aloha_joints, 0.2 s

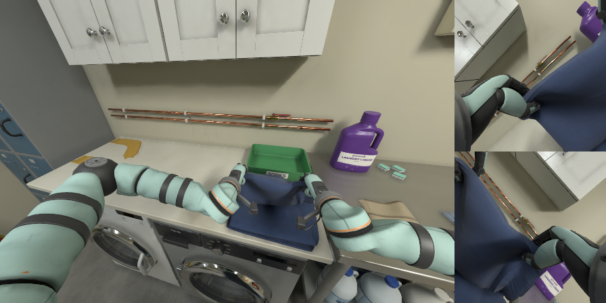R joints 75 60 -73 123 24 -81 113, 567 -113 154, 65 7 -76, 74 17 65, 2, tips 15 36 102, 17 51 106, 4 50 105. L joints 86 53 -85 120 32 -95 134, 568 86 155, 65 -8 -76, -76 0 -65, 4, tips 16 -34 103, 18 -52 106, 5 -50 105. Torso joints 245. Base. Head 15 24. Camera 148 24 518, 83 24 -51, 26 -97 -3
[1.500, 0.931, -1.478, 2.102, 0.562, -1.657, 2.337, 0.05, 0.016, -0.034, 0.103, 0.018, -0.052, 0.106, 0.005, -0.050, 0.105, 1.304, 1.044, -1.281, 2.147, 0.420, -1.416, 1.964, 0.03, 0.015, 0.036, 0.102, 0.017, 0.051, 0.106, 0.004, 0.050, 0.105, 0.245, 0.000, 0.000, 0.000, 0.260, 0.419]

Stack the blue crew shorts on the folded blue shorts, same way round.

[1.451, 0.919, -1.483, 2.141, 0.511, -1.728, 2.379, 0.00, 0.018, -0.067, 0.083, 0.016, -0.025, 0.093, 0.004, -0.037, 0.098, 1.257, 1.036, -1.287, 2.185, 0.365, -1.464, 1.992, 0.00, 0.018, 0.066, 0.083, 0.016, 0.024, 0.092, 0.004, 0.038, 0.099, 0.245, 0.000, 0.000, 0.000, 0.260, 0.421]
